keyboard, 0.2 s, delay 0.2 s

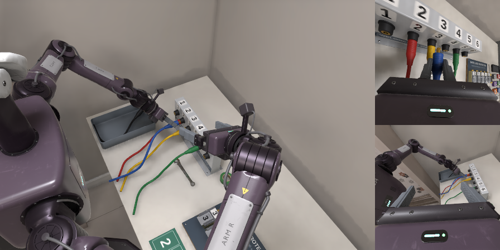R 52 614 498, -56 44 70, 83 33 46, 110. L -44 1085 906, 71 70 -10, 41 -52 -75, 23. Base. Camera 2064, 2 77 64, 100 -2 0

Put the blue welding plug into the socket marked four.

R> s1 L> d12 f21 s18 k2 l1 x23
